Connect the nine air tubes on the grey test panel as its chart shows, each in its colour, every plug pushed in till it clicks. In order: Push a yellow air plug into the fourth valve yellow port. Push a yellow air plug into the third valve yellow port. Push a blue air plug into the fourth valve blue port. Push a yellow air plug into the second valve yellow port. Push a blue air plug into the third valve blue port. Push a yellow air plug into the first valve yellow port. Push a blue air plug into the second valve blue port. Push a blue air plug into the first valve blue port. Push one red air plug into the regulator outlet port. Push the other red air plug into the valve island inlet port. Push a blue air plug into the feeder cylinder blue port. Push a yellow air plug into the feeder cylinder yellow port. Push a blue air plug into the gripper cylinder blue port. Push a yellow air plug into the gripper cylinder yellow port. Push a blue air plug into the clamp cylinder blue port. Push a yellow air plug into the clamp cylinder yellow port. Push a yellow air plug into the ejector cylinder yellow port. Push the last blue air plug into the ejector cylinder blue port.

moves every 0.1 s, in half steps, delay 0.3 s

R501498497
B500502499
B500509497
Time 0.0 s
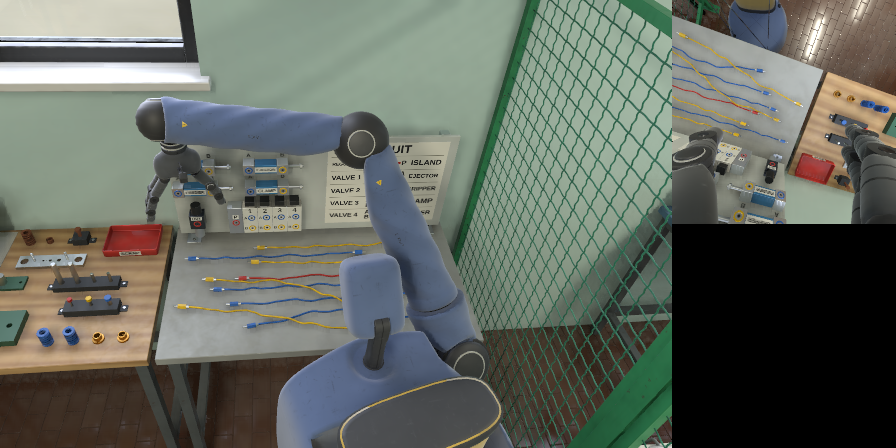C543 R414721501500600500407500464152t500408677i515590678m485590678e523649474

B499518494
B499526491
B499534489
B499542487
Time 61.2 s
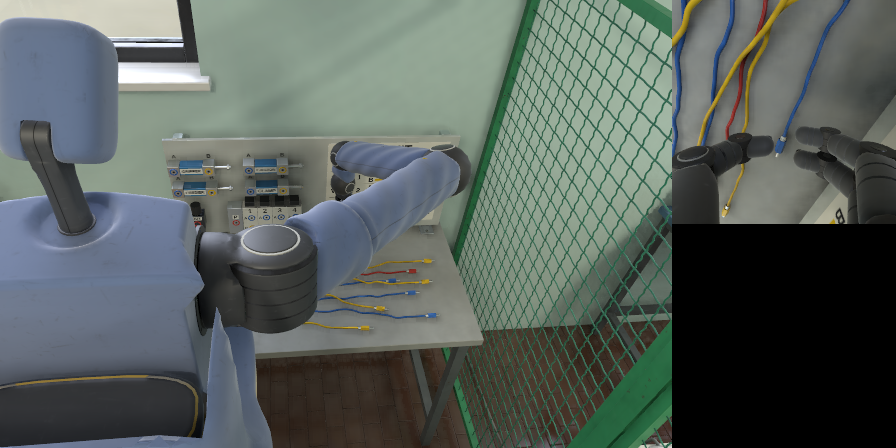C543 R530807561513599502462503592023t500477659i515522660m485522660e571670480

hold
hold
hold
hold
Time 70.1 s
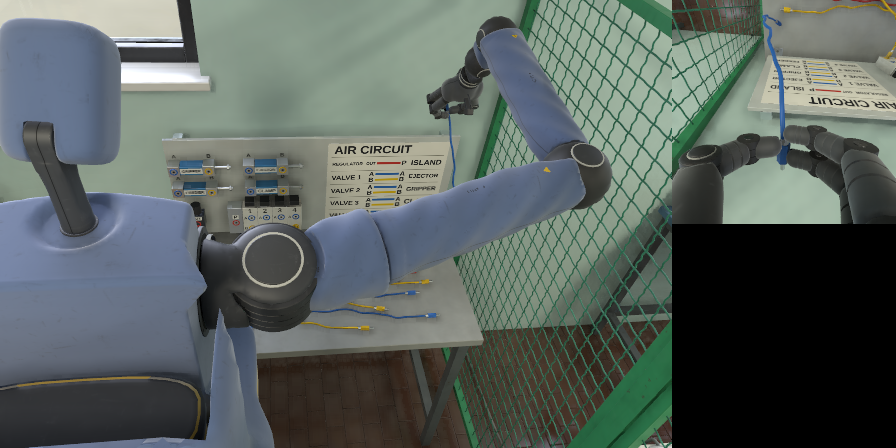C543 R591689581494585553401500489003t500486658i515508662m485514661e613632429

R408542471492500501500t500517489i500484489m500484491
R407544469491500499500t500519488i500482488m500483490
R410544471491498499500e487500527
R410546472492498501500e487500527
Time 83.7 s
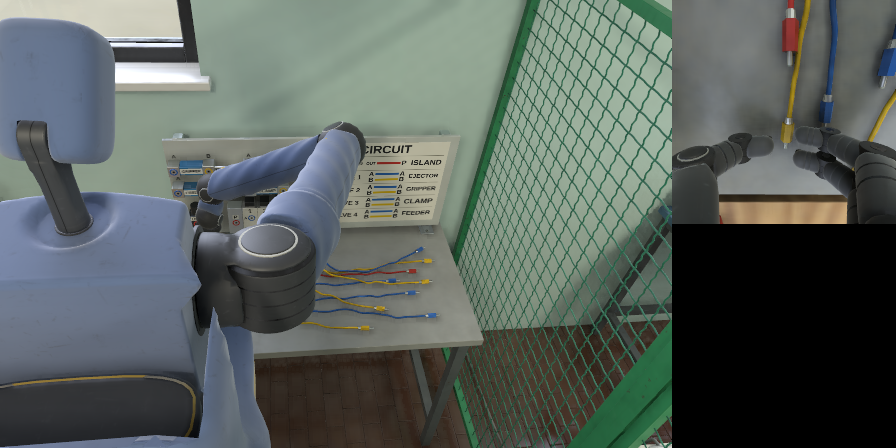C543 R412819527486599499504500400022t500477658i515522660m485522660e513675506

R521506493
R520504490
R511504491i500501501
R505504496
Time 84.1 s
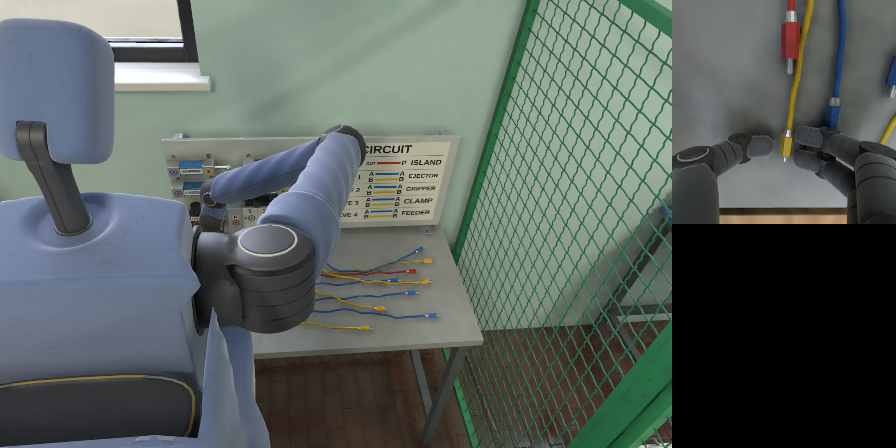C543 R415822526486599499504500400022t500477658i515521659m485522660e514677506

R501504497
hold
Ri500502502
Rt500505500i500497501m500495500
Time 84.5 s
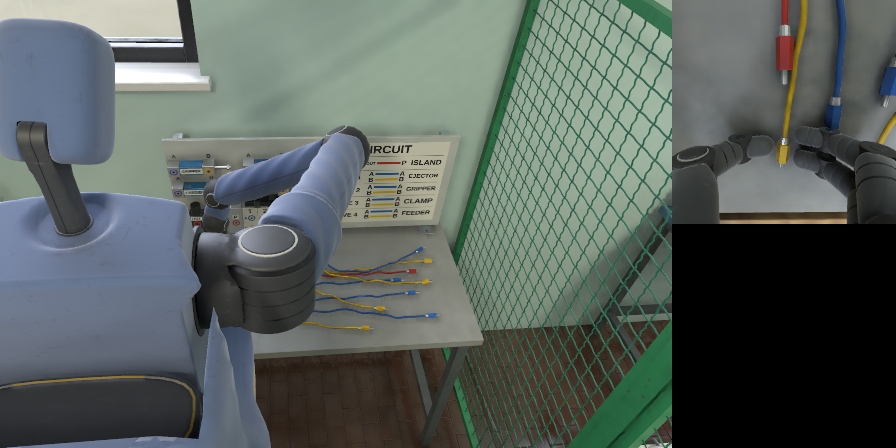C543 R417822526486599499504499400022t500477658i515521659m485522660e516677505

R503500497i500496501
Rm500495500
Rt500503500i500496501m500495500
Rt500503500i500496501m500495500
Rt500503500i500496501m500495500
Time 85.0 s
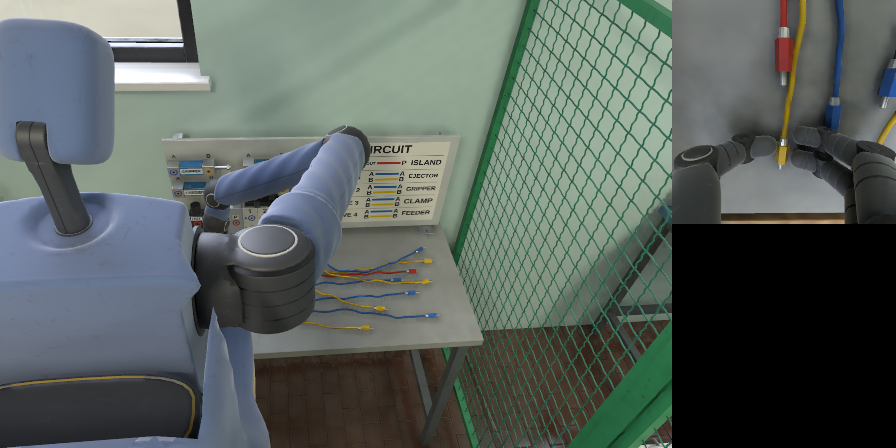C543 R417823525486599499504499400014t500481658i515518659m485518660e516677505

Rt500499500i500496501m500499500
Rt500498500i500496501m500501500
Ri500496501
Ri500495501
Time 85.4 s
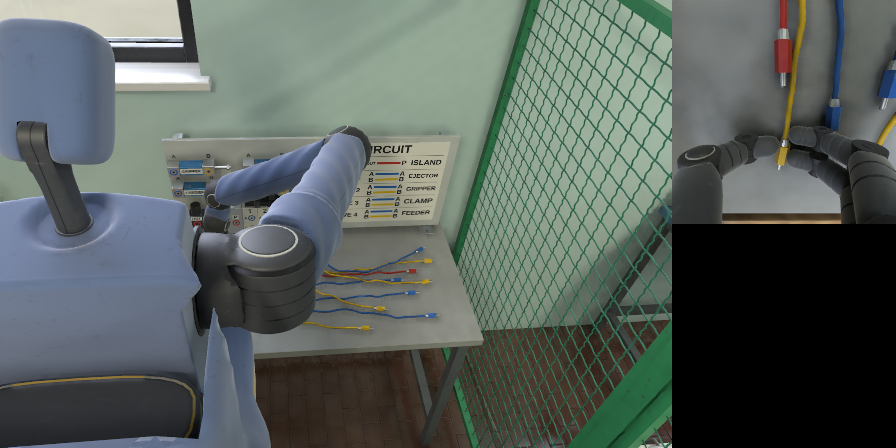C543 R417822525486599499504500400008t500483659i515514659m485514660e517677505

hold
Ri500495501
Ri500495501
Ri500495500
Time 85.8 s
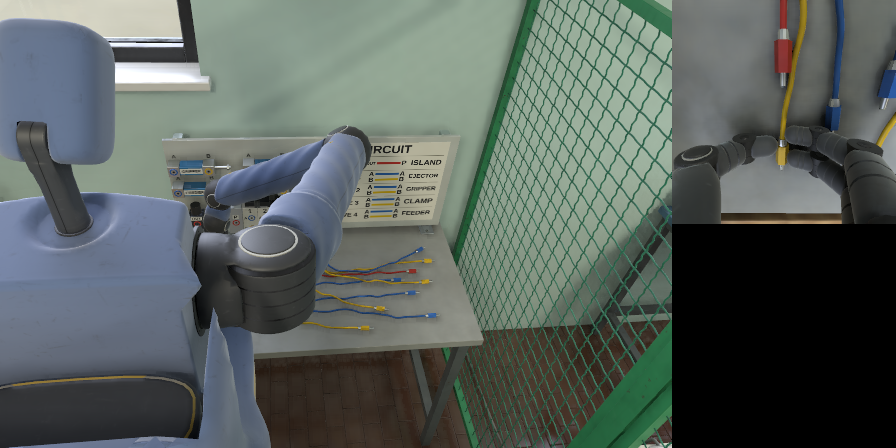C543 R417822525486599499504500400008t500481659i515509660m485515660e517677505

Rt500505498i500498499m500497499
hold
hold
R499482498t500505498i500498499m500496498
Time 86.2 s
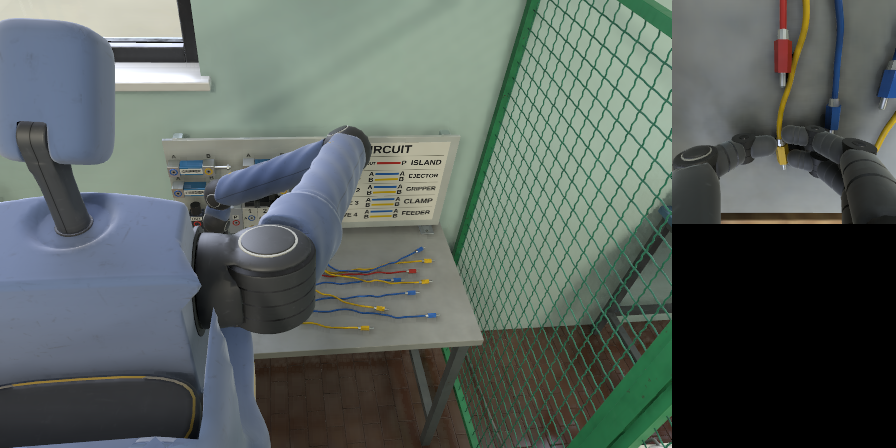C543 R417822525486599499504500400007t500480659i515506660m485515660e517677505

R499460498t500505498
R499440498t500505498i500496498m500495498
R502428499500502500500t500506498
R510424502502510499500t500506497i500495497m500494497e522456502
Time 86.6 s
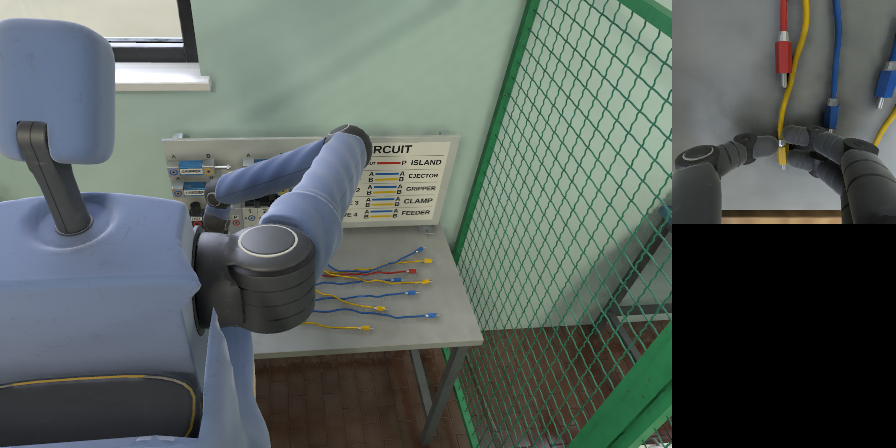C543 R418820525486599499504500400006t500483659i515507660m485515661e517676505

R516430506504516498500t500506497i500494497e530456498
R525452509504524498500t500507497m500493497
R534472514504532498500i500493496
R536486513504534498500t500508496m500493496
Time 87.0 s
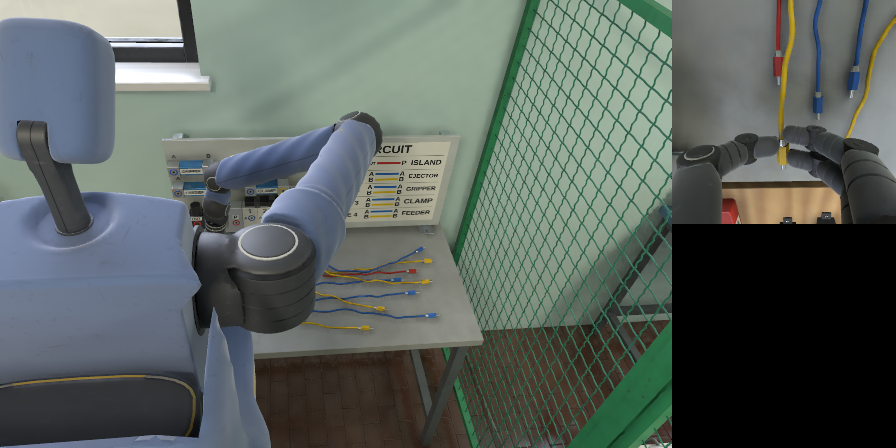C543 R419805526486599502499502400005t500484658i515507661m485514661e523667506

R537492515506536498500i500492496m500492496
R534496514506536498500t500508496
R536496513505534496500t500509495i500491495m500491495
R536494513505534496500e515500494
